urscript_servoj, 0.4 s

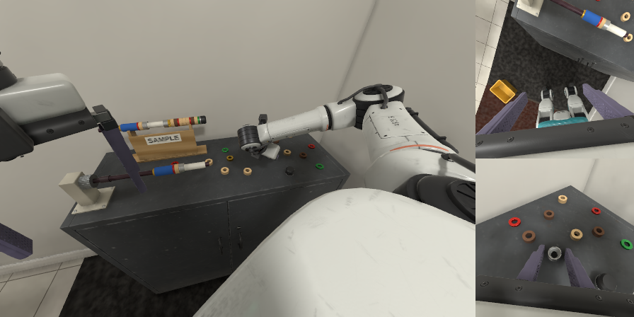R joints 95 71 -115 112 -135 96 126, 422 -537 17, 13 -70 -70, -98 -18 0, 47. L joints 120 14 -87 93 -60 98 -98, 373 4 249, 0 0 -100, 0 -100 0, 128. Torso joints 382. Head -44 40. Camera 131 -59 456, 54 -53 -65, -70 -72 0
servoj([1.6497, 1.2466, -2.0107, 1.9620, -2.3498, 1.6822, 2.1991]) # right
rq_move(162) # right
servoj([2.0941, 0.2371, -1.5201, 1.6193, -1.0495, 1.7077, -1.7077]) # left
rq_move(0) # left
set_torso([0.382])
set_head([-0.7724, 0.7065])

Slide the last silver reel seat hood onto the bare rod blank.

servoj([1.6506, 1.2471, -2.0081, 1.9578, -2.3428, 1.6791, 2.1915]) # right
rq_move(255) # right
set_head([-0.7710, 0.7059])
